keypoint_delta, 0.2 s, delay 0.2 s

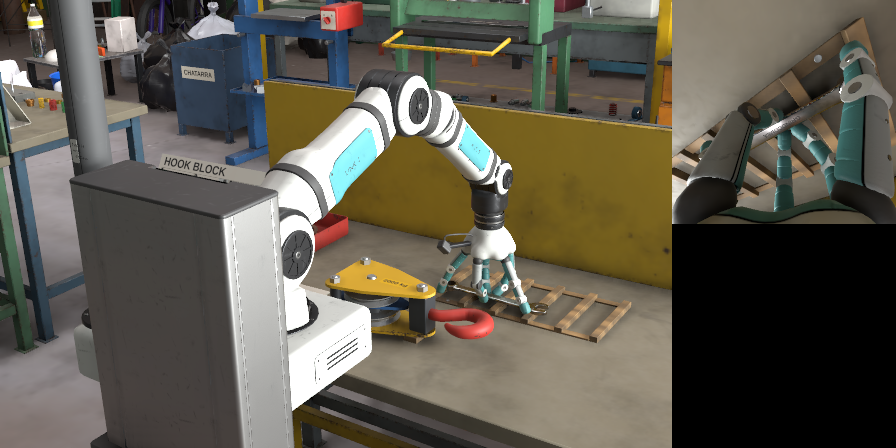R 278 810 1706, 0 100 0, 59 0 81, 18, tips 0 -15 146, 92 -30 144, 9 15 146, -10 15 146, -100 -33 140. Base. Camera 833, -1 35 94, 100 4 0

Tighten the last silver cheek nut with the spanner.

R500474500508500512490500487t500515491i498501501m495487493r506487493l500500500 B500500500
